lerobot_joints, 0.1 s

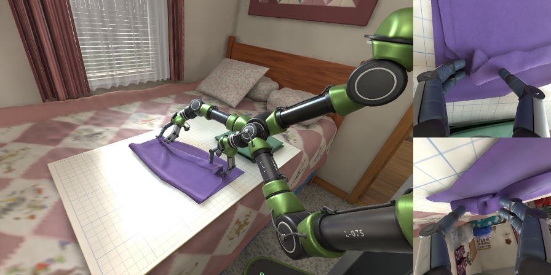R joints 21 41 49 38 -48 -160, 791 -323 55, 34 71 -62, -83 54 16, 59, tips 0 -39 146, 12 37 147, -12 37 147. L joints -58 23 88 -35 -70 -147, 474 -231 50, 23 4 -97, 91 -37 20, 58, tips 0 38 146, 12 -37 147, -12 -37 147. Torso joints 472. Base. Camera 347 438 614, 24 -82 -53, -94 -33 9
{"right_j1.pos": 20.9, "right_j2.pos": 40.8, "right_j3.pos": 49.4, "right_j4.pos": 38.5, "right_j5.pos": -48.2, "right_j6.pos": -159.9, "right_grip.pos": 47, "right_thumb_x.pos": 0.0, "right_thumb_y.pos": -38.8, "right_thumb_z.pos": 145.5, "right_index_x.pos": 11.5, "right_index_y.pos": 37.3, "right_index_z.pos": 146.7, "right_middle_x.pos": -11.5, "right_middle_y.pos": 37.4, "right_middle_z.pos": 146.7, "left_j1.pos": -57.5, "left_j2.pos": 22.7, "left_j3.pos": 87.6, "left_j4.pos": -34.5, "left_j5.pos": -70.4, "left_j6.pos": -146.6, "left_grip.pos": 46, "left_thumb_x.pos": 0.0, "left_thumb_y.pos": 38.4, "left_thumb_z.pos": 145.6, "left_index_x.pos": 11.5, "left_index_y.pos": -36.9, "left_index_z.pos": 146.8, "left_middle_x.pos": -11.5, "left_middle_y.pos": -37.4, "left_middle_z.pos": 146.5, "t1.pos": 472.0, "forward.pos": 0.0, "left.pos": 0.0, "turn_left.pos": 0.0}

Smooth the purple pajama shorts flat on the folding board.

{"right_j1.pos": 22.4, "right_j2.pos": 41.0, "right_j3.pos": 49.5, "right_j4.pos": 37.8, "right_j5.pos": -49.5, "right_j6.pos": -159.4, "right_grip.pos": 47, "right_thumb_x.pos": 0.0, "right_thumb_y.pos": -39.1, "right_thumb_z.pos": 145.6, "right_index_x.pos": 11.5, "right_index_y.pos": 37.7, "right_index_z.pos": 146.7, "right_middle_x.pos": -11.5, "right_middle_y.pos": 37.7, "right_middle_z.pos": 146.7, "left_j1.pos": -57.5, "left_j2.pos": 22.7, "left_j3.pos": 87.6, "left_j4.pos": -34.5, "left_j5.pos": -70.4, "left_j6.pos": -146.6, "left_grip.pos": 47, "left_thumb_x.pos": 0.0, "left_thumb_y.pos": 38.5, "left_thumb_z.pos": 145.7, "left_index_x.pos": 11.5, "left_index_y.pos": -37.6, "left_index_z.pos": 146.8, "left_middle_x.pos": -11.5, "left_middle_y.pos": -37.8, "left_middle_z.pos": 146.5, "t1.pos": 472.0, "forward.pos": 0.0, "left.pos": 0.0, "turn_left.pos": 0.0}
